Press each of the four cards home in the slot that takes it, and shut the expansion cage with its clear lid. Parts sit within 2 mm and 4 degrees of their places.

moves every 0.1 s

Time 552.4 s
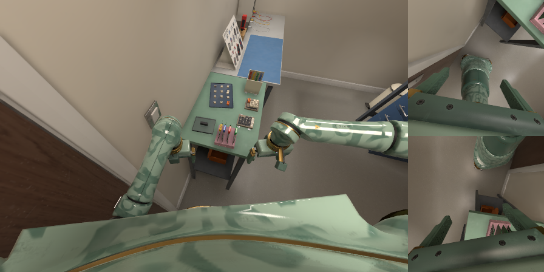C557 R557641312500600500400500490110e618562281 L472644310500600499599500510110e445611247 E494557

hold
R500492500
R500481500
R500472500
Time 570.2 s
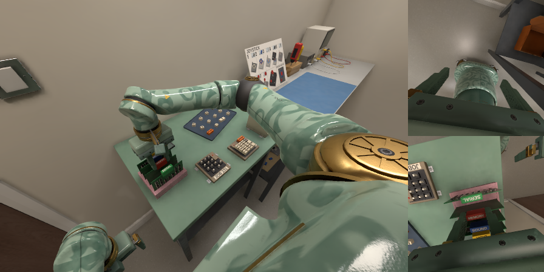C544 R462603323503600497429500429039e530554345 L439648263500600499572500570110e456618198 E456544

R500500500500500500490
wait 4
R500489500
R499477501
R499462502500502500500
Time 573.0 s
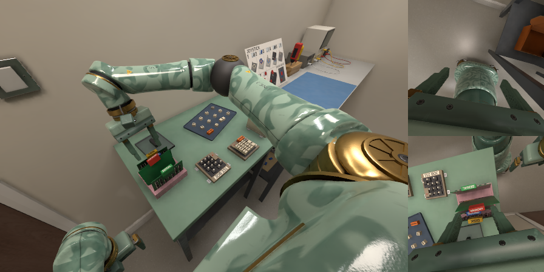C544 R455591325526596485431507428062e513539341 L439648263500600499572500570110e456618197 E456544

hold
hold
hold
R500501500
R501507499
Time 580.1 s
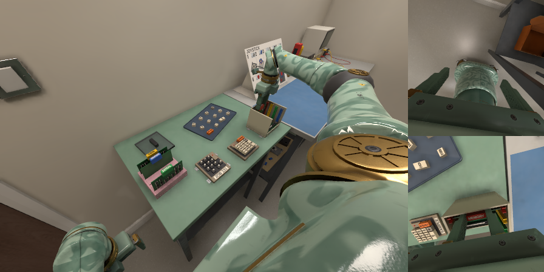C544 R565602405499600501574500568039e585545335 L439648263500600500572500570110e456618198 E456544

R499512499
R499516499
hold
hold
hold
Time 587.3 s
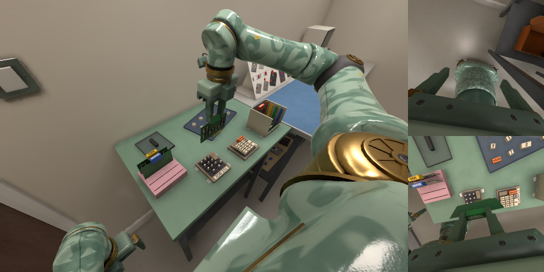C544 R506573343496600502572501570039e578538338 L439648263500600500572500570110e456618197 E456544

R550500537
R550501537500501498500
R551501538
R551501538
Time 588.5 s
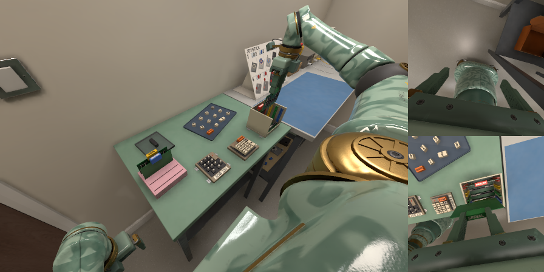C544 R571575392497600500574503567039e596538326 L439648263500600500572500570110e456618197 E456544

R520507514
R510505507
hold
hold
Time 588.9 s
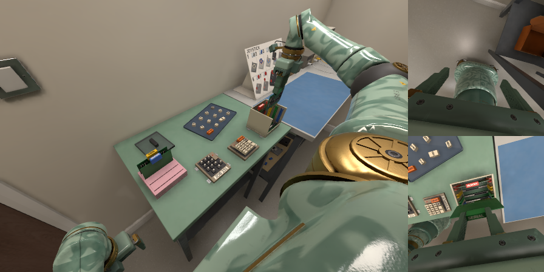C544 R574576395498600500574501567039e594539327 L439648263500600499572500570110e456618197 E456544

hold
R500505499
R500511499
R500513499
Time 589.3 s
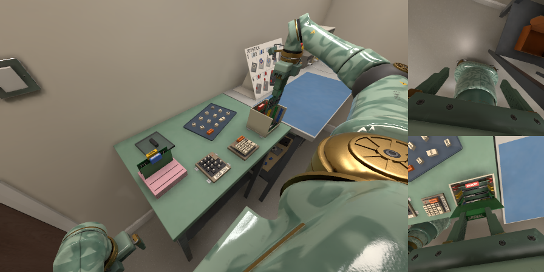C544 R574580395499600500574501567039e595539327 L439648263500600499572500570110e456618197 E456544

R500513499
R500512499
R500513499
R500513500
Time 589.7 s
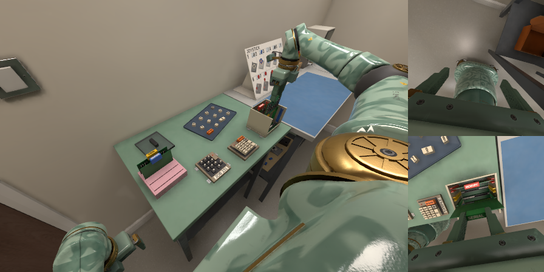C544 R574586395499600500574501567039e596539326 L439648263500600499572500570110e456618197 E456544

R500515500
R500520499
R500524499
R500525499
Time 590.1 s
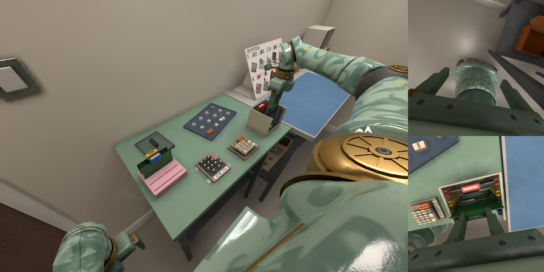C544 R574596395499600500574501567039e596540325 L439648263500600499572500570110e456618197 E456544

R499522500
R499517500
R499513499
R499511499
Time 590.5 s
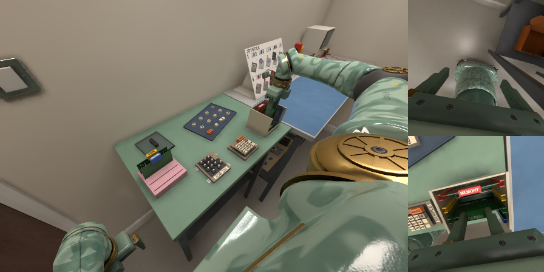C544 R574602395499600500574501567039e596540326 L439648263500600499572500570110e456618197 E456544

R499509499
R499513499
R499516499
R499517499
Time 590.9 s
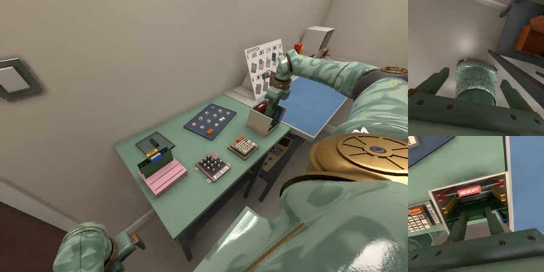C544 R574603396499600501574500567039e596541327 L439648263500600500572500570110e456618198 E456544

hold
hold
R499508500499500500500
R500501500500500500518
R500500500
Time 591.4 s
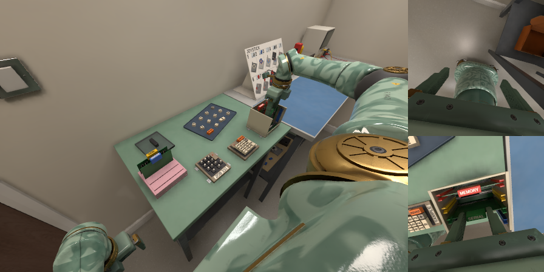C544 R574603395499600501574500567044e597540325 L439648263500600500572500570110e456618198 E456544

R498499499
hold
hold
hold
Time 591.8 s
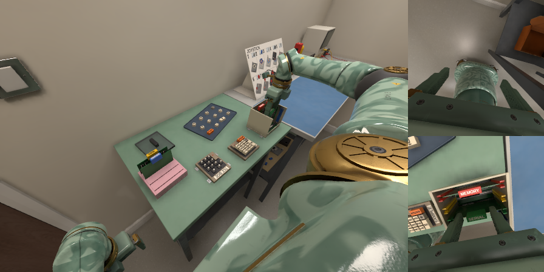C544 R574603395499600502574500567057e596540325 L439648263500600499572500570110e456618197 E456544

hold
hold
R500499499
hold
hold
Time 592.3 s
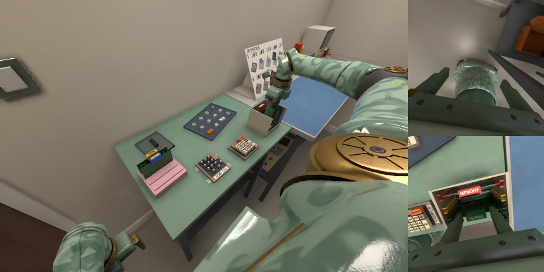C544 R574603395499600502574500567057e597540325 L439648263500600499572500570110e456618197 E456544

hold
R500489500
R499480498500500500505
R489480493
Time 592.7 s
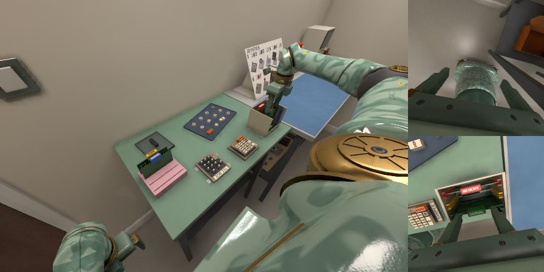C544 R573597394499600502574500567062e597540325 L439648263500600499572500570110e456618197 E456544

R477484488
R462489481
R450493475500499501500
R445497471
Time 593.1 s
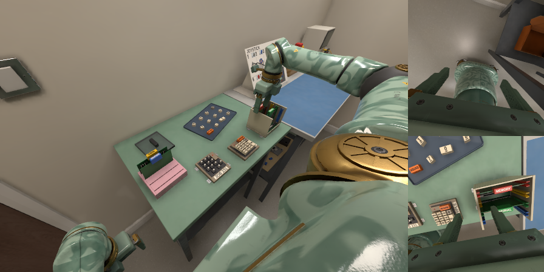C544 R555593385499600502574499568062e598539324 L439648263500600499572500570110e456618198 E456544

R443498470
R442499470500499501500
R441500470
R441501469
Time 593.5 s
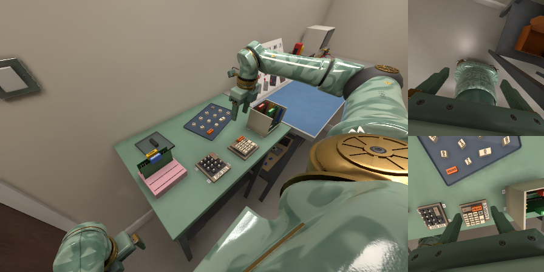C544 R530592372499600503573499568062e592541329 L439648263500600499572500570110e456618198 E456544

R441501470
R442500471500499502500e468506521
R442500470
R443499470500499501500
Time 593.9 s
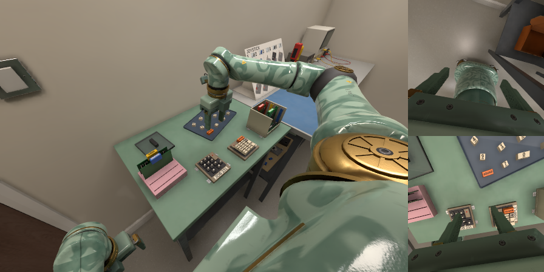C544 R508593360498600503572500569062e578544338 L439648263500600499572500570110e456618197 E456544

R442500470
R443500471
R443500470500499501500
R442500469
